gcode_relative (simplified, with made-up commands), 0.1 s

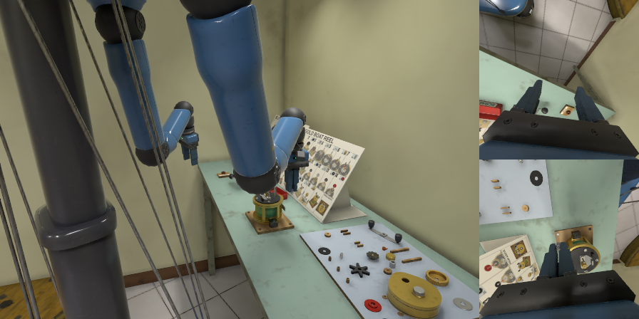R 490 3 160, 0 0 -100, -93 37 0, 8. L 390 504 163, 11 10 -99, 2 99 10, 64. Base. Camera -166 -581 527, 58 76 -30, 79 -61 -3

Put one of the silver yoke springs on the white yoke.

T1 G91 G1 X-1.6 Y22.0 Z8.5 A0.0 B0.0 C0.0 S6.2
